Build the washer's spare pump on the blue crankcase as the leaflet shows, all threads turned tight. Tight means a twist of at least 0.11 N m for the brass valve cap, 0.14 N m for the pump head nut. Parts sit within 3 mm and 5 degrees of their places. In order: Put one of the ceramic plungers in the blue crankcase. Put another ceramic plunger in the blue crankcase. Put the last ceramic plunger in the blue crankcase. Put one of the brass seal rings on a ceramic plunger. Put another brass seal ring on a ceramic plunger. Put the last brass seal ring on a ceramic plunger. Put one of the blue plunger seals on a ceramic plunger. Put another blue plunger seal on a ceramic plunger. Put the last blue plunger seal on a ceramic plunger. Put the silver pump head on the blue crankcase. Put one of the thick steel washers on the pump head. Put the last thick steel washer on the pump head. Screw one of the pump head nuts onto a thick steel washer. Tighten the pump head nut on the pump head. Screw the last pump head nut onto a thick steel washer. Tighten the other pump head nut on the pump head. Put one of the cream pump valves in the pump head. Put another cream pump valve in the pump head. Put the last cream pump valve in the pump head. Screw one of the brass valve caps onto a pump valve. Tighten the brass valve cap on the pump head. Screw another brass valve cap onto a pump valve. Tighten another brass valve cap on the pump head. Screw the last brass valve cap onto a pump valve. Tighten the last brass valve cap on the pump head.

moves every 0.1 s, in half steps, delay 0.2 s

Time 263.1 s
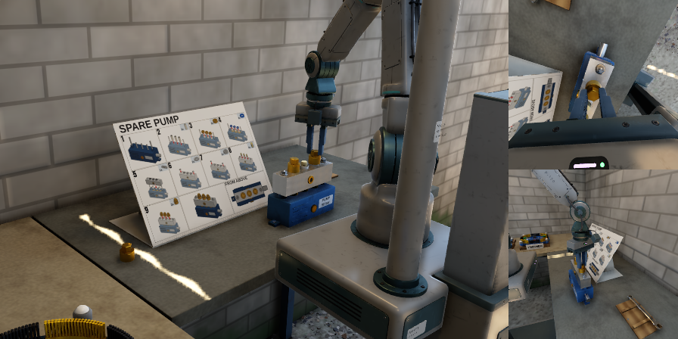C519 R540602590500600500589500454019e569485533

R500504500500626500500
R500504500500626500500
R500504500500626500500
R500504500500628500500
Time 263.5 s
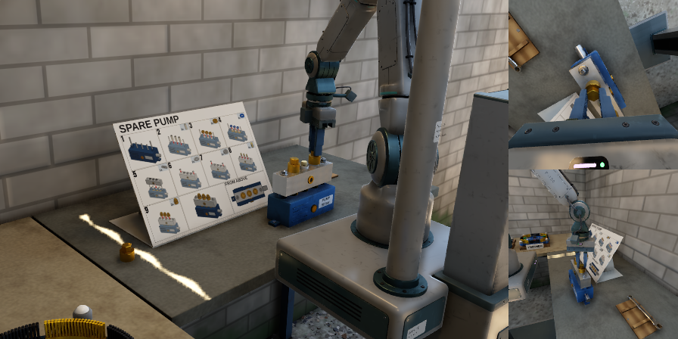C519 R540602590500600500523500403019e566484531

R500502500500628500500
R500502500500628500500
R500502500502628500500
R500502500502628500500
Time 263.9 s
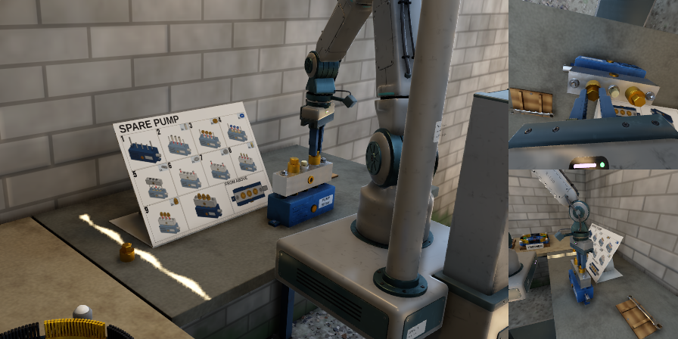C519 R540602590500600500440500420019e563484530

R500502500500626500500
R498502500500626500500
R498502500502628500500
R498502500502628502500
